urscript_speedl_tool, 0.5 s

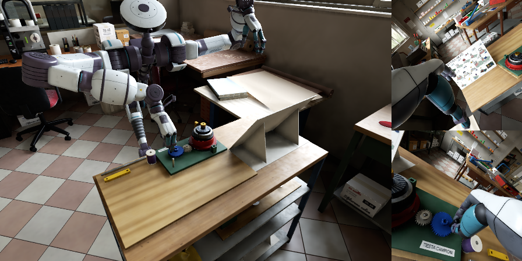R -123 659 838, 1 100 -3, 44 -3 -90, 1, tips 22 43 153, 26 73 155, 8 56 78. L 306 322 1308, 0 100 0, -49 0 87, 119, tips 21 14 152, 30 -130 154, 6 -130 154. Base. Camera 746, 0 56 83, 100 0 0

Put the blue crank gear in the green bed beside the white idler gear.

speedl(in_tool([0.000, 0.000, 0.022, 0.00, 0.00, 0.00]), a=5) # right
rq_move(255) # right
set_thumb([0.000, 0.000, 0.000]) # right
set_index([0.000, 0.000, 0.000]) # right
set_middle([0.000, 0.000, 0.000]) # right
speedl(in_tool([0.000, 0.000, 0.000, 0.00, 0.00, 0.00]), a=5) # left
rq_move(0) # left
set_thumb([0.000, 0.000, 0.000]) # left
set_index([0.000, 0.000, 0.000]) # left
set_middle([0.000, 0.000, 0.000]) # left
set_base([0.000, 0.000, 0.000])
